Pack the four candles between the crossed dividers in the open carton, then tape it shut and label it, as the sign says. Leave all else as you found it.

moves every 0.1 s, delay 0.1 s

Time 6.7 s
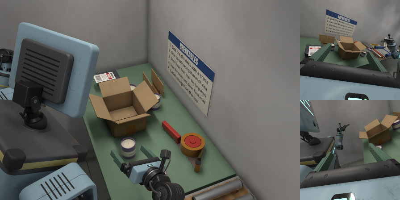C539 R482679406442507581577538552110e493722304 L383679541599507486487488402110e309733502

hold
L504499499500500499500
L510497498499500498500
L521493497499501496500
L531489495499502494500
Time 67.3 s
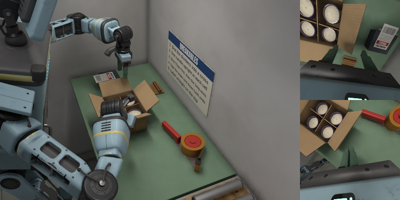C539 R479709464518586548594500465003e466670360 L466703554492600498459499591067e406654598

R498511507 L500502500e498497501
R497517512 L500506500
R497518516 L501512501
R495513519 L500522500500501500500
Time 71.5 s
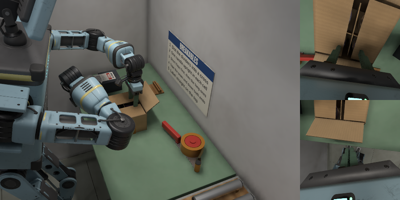C539 R434707484518596519564503424003e475667415 L481722520493600498461500592056e431666577

R506517504502509494500e501488511 L500502500500500501500
R513517506501505496500e500493503
R516511507500502498500
R518504508
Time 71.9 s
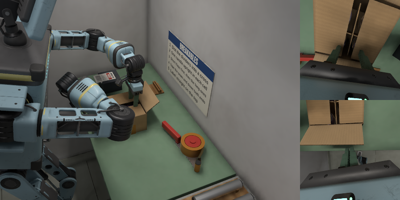C539 R438714486528594519555500417003e476662420 L481722520493600498461499592056e431666576

R521495509
R524489509
R526487510
R528489511
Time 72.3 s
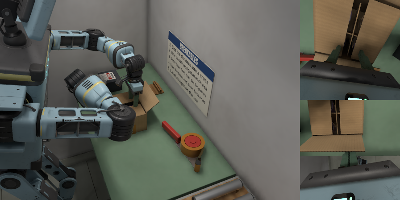C539 R446711489529594519555500417003e477660418 L481722520493600498461499592056e431666576

R529493511
R531498511
R531504512
R527509510
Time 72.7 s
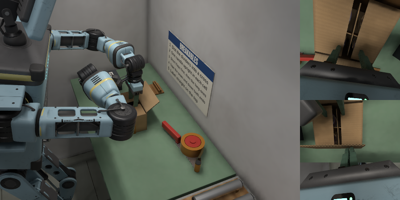C539 R459709494528594518555500416003e478656415 L481722520493600498461499592056e431666576

R523515509
R520518508
R516519506
R511517504
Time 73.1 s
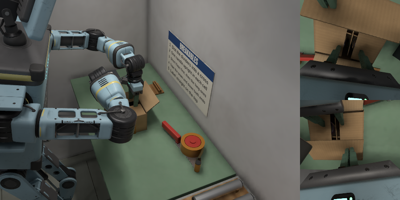C539 R466715497528594518555500417003e478659415 L481722520493600498460499592056e431666576

R507513502
R505510501
hold
hold
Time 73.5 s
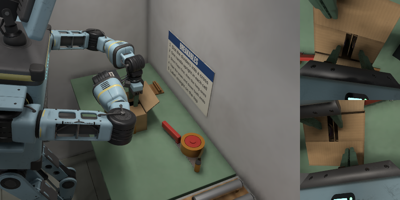C539 R469719498528594519555500417003e477661415 L481722520493600498460499592056e431666576

hold
L500497500
L500491500
L500483501499498500500
L501477503499496500500
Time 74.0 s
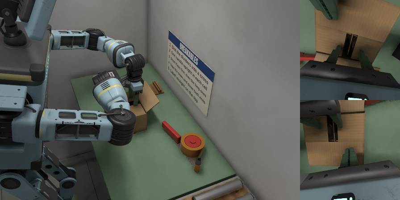C539 R469719498528594519555500417003e477661415 L481720520493600498461499592056e431665576

L503475505498490501500
L505478508496484502500
L507484511494478503500
L509490514493473503500
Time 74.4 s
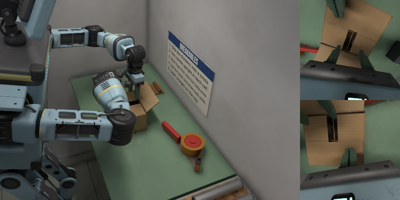C539 R469719498528594519555500417003e477661415 L482710522493599493448502585056e430661579

L510493515493470503500
L510494515493469504500
L510494515492468504500
L511494515492468503500
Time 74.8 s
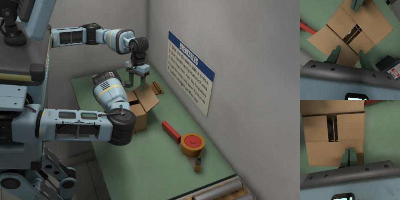C539 R469719498528594519555500417003e477661415 L486706529494597478413506550056e425662584

L511494516493468503500
L511494516493468503500
L512494516493469503500e488497510
L512495516492470503500
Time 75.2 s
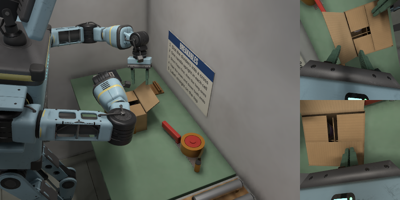C539 R469719498528594519555500417003e477661415 L490704534502595468401505509056e421662587

L510501514493474503500
L508508511495479502500
L504516507497486501500
L500520504498492501500
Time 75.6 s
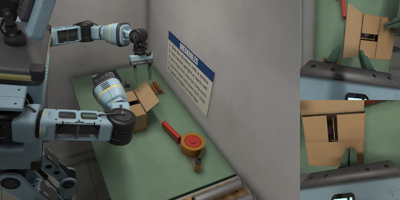C539 R469719498528594519555500417003e477661415 L495704540512592462405500470056e417662590

L493520499499496500500
L488515495
L481506492
L476498490
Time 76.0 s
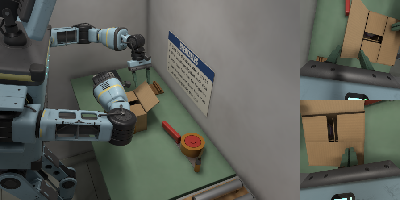C539 R469719498528594519555500417003e477661415 L492712540515591461407500463057e413665591

L469496487
L467495486500501503500
L467497486
L470499487
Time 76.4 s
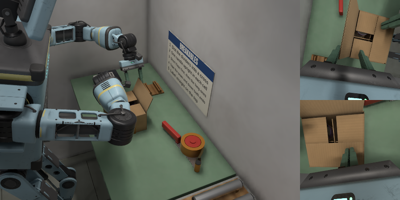C539 R469719498528594519555500417003e477661415 L482709536517591462408501462056e406664595

L473504489
L475510490
L477518491
L482522493
